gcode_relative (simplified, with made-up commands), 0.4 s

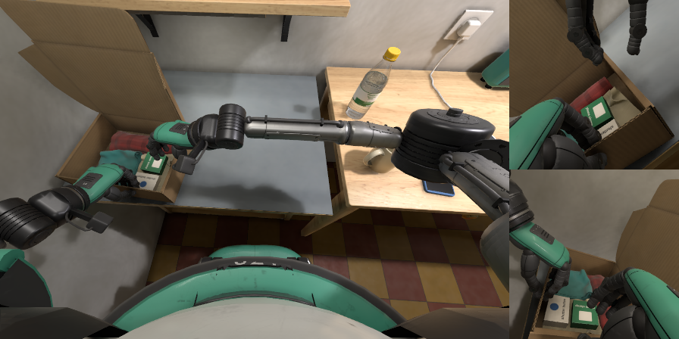R 363 214 134, -12 41 -90, 46 83 32, 33, tips 15 23 124, 21 71 125, 4 70 125, -12 70 122, -27 73 109. L 316 321 68, 14 -2 -99, -98 16 -15, 0, tips 16 -37 124, 21 -49 124, 5 -50 123, -13 -50 122, -28 -51 109. Base. Head 0 55. Camera 126 0 545, 46 0 -89, 0 -100 0

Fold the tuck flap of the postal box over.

T1 G91 G1 X0.4 Y10.5 Z-17.1 A-8.3 B-6.8 C9.2 S32.6
